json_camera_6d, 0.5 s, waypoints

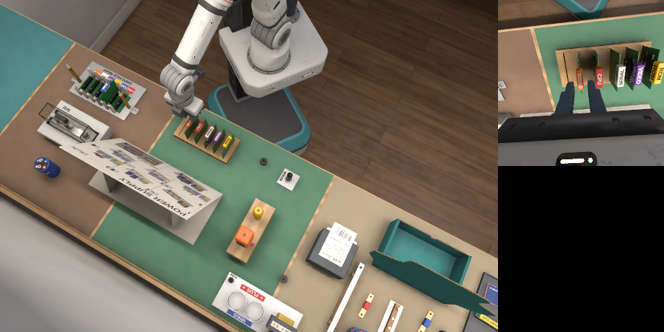R -194 -161 1239, 0 32 95, 87 47 -16, 21. Base. Camera 2080, 0 -31 -95
{"arm": {"position": [-0.194, -0.161, 1.239], "rotation": [0.495, -0.822, 0.280, 0.869, 0.468, -0.161], "gripper": 0.021}, "base": [0.000, 0.000, 0.000]}

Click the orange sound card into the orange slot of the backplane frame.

{"arm": {"position": [-0.196, -0.146, 1.280], "rotation": [0.495, -0.823, 0.280, 0.869, 0.468, -0.162], "gripper": 0.021}, "base": [0.000, 0.000, 0.000]}
